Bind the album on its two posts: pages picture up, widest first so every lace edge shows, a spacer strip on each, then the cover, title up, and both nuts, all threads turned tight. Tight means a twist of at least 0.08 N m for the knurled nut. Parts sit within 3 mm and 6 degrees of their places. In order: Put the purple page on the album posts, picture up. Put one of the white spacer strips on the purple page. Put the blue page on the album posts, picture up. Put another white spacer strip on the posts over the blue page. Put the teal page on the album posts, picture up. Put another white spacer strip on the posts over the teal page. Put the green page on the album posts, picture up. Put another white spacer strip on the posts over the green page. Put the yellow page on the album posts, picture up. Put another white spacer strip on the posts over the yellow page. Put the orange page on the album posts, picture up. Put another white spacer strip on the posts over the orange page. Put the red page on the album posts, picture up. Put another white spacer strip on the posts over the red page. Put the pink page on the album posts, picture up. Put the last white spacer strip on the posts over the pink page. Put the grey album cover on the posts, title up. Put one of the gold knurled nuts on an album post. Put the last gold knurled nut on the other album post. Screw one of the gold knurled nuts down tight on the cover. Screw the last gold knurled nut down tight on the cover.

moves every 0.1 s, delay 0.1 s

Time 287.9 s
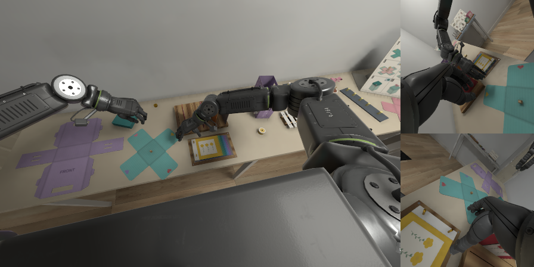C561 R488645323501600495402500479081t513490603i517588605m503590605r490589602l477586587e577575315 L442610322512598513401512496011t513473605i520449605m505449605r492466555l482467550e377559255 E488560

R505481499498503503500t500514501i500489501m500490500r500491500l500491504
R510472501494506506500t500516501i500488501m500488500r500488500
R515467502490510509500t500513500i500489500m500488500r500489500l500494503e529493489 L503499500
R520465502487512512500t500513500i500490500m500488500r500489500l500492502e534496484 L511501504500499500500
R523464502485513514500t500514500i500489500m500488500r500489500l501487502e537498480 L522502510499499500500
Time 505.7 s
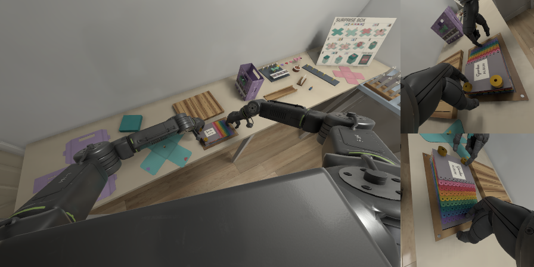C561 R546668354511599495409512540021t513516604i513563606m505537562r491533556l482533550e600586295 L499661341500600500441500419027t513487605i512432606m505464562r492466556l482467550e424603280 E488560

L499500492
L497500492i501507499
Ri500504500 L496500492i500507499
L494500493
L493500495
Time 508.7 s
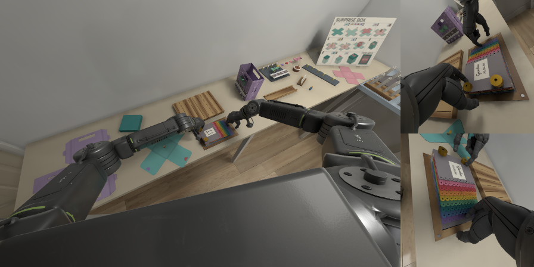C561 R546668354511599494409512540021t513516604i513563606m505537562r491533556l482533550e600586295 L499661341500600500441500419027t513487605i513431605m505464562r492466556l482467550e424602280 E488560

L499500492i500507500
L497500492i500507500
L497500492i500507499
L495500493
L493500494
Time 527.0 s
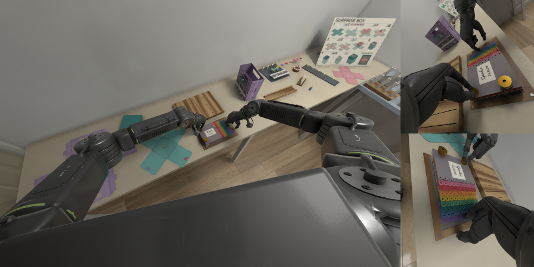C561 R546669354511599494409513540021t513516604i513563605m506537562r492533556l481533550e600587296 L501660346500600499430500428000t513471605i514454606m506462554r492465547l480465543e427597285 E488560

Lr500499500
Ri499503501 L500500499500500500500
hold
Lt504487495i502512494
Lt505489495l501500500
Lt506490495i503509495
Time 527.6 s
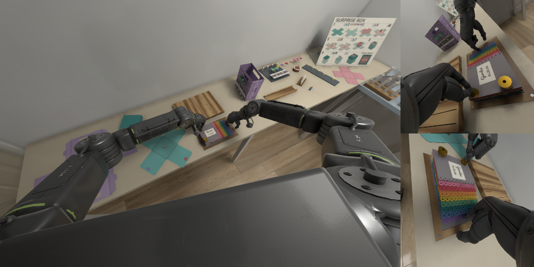C561 R546669354511599494409513539021t513516604i512562605m505537562r491533556l482533550e600587296 L501660345500600499430499428000t507461602i515463603m506462553r492464547l481465542e427597285 E488560

L499502499t505500499i501499500m500501502r500500501l501500501
L498503499500501500500t504517502i499482503m500502506r500502505l501501505
Lt503526502i499471503m500500507r500501505l501503505
Lt503524502i499473503m499499506r500501505l501501506
Ri500504500 Lt502516501i499474501m499500505r500501505
Lt502506501i499489500r500501503
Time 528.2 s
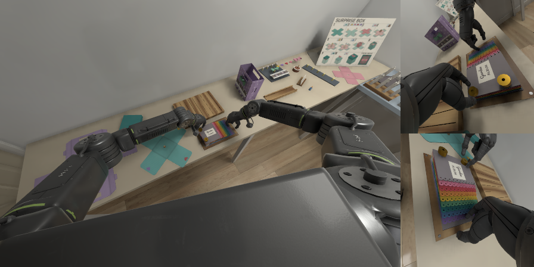C561 R546669354511599494409513540021t513516604i512562605m505537562r491533556l482533550e600587296 L500660345500600499430499429022t510485604i514438606m505463560r492465553l482467548e426598285 E488560

L500500499t501502500i499498499r500500502l500500501
Lt501500500r500500501
Li500503500
Ri501504501 L500499499t501499500i499502500
L500491497500499500500
L503484492500498500500
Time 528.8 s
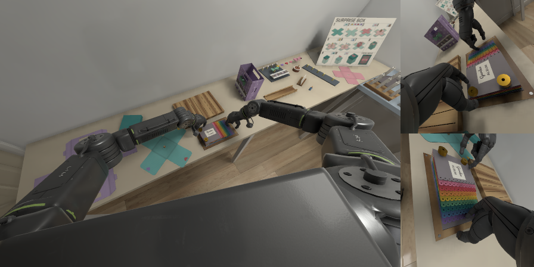C561 R546669354511599494409513540021t513516604i512563605m505537562r491533556l482533550e600587296 L500661345500600499430499429027t512488604i513434605m505464563r492466556l482467550e426598285 E488560

Ri500504501 L509487479500494500500
R500505498 L516495465500491500500
L520503458501489500500
R500504498 L519508460501489500500
L513513472
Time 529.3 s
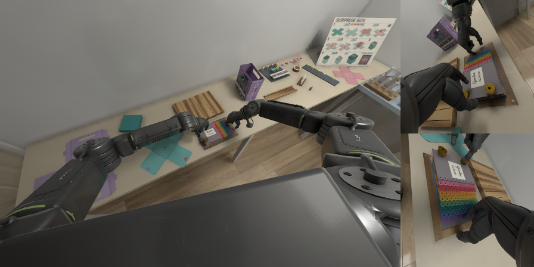C561 R546669354511599494409512540021t513516604i513562605m505537562r491533556l482533550e600587296 L505657336500600499436499423026t512487604i512434605m505464563r492466556l482467550e425601282 E488560

L507516485500496500500
L502513494
hold
hold
hold
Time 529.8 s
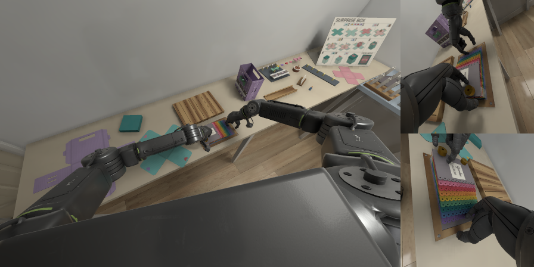C561 R546669354511599494409513540021t513516604i513562605m505537562r491533556l482533550e600587296 L508662329500600500441500419026t512487604i512434605m505464563r492466556l482467550e427607278 E488560

hold
L500500497i501501500
L500498495
L500497494
L500497493500500499500
Ri500505501 L499498493
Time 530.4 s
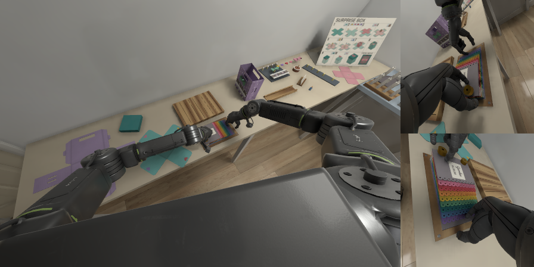C561 R546669354511599494409513540021t513516604i513562605m505537562r491533556l482533550e600587296 L508662328500600500441500419025t512487604i513435605m505464563r492466556l482467550e427607277 E488560

L499499492
L499499492
L499500492e497499500
L498499492
L497500493
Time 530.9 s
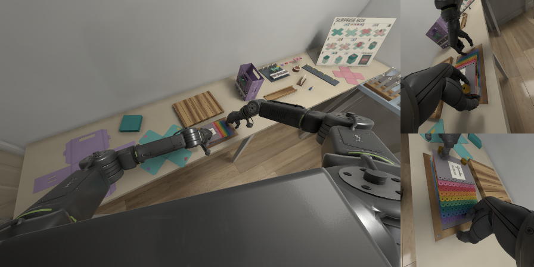C561 R546669354511599494409513540021t513516604i513562606m505537562r491533556l482533550e600587296 L508661325501600500441501419025t512487604i513435605m505464563r492466556l482467550e425608276 E488560

Ri499506500 L496500493
L495500493i499500500
L495500493
L494500494
L493500495i499504500
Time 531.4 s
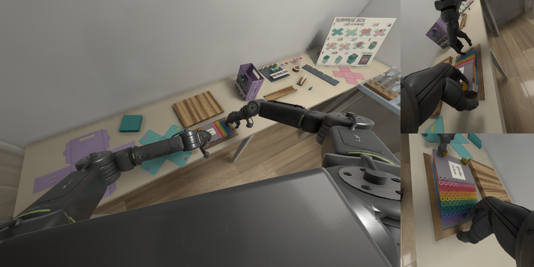C561 R546669354511599494409513540021t513516604i512563605m505537562r491533556l482533550e600587296 L507661322501600500441501419027t512487604i513431605m505464563r492466556l482467550e423608275 E488560

Ri500505501 L492500495
L491500496i499505500
L491500499i499505500
L490500501
L491500503i499502499
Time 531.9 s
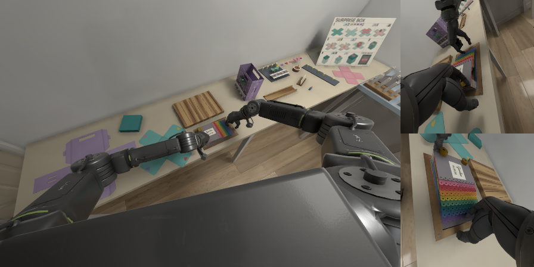C561 R546669354511599494409513540022t513516604i512563605m505537562r491533556l482533550e599587296 L504661321501600500441500419025t512487604i513436606m505464563r492466556l482467550e420608274 E488560

L491500504
L493500505
L494500506i499497500
Ri500505501 L496500507i499495500
L496500508i498494501
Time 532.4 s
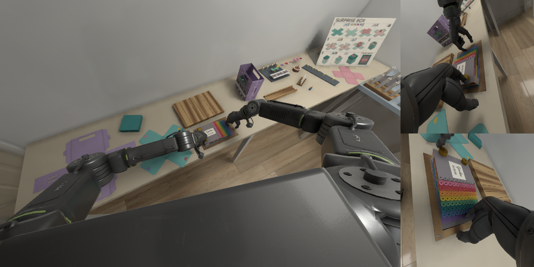C561 R546669354511599494409513540021t513516604i513563605m505537562r491533556l482533550e600587296 L502661322501600500441500419023t513487604i513440604m505464563r492466556l482467550e419607274 E488560

L498500509i498492501
L500500509i498490501
Ri500505501 L503500508i499489501
L505500508i499488501
L507500506i500488500
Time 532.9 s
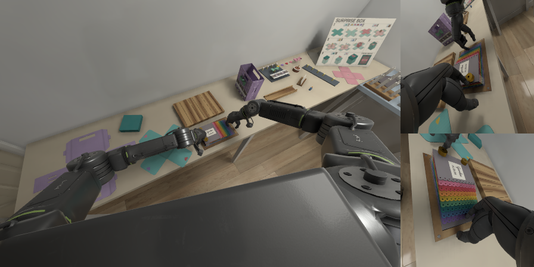C561 R547669354511599494409513540021t513516604i513562606m505537562r491533556l482533550e600587296 L501661325501600500441500419024t513487604i512438605m505464563r492466556l482467550e419606275 E488560

L508500505
L508499503
L507499502i501499500
Ri500506500 L506499501i501504500
L506500500i501506500
